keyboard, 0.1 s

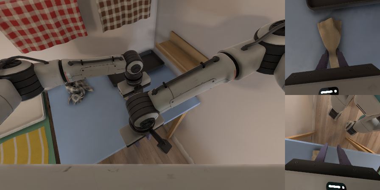R 0 509 132, 0 100 0, -85 1 -52, 40. L -32 546 327, 1 100 0, 85 0 52, 32. Base. Head 0 56. Camera 575, 0 83 56, 100 0 0

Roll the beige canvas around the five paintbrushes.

L> z8
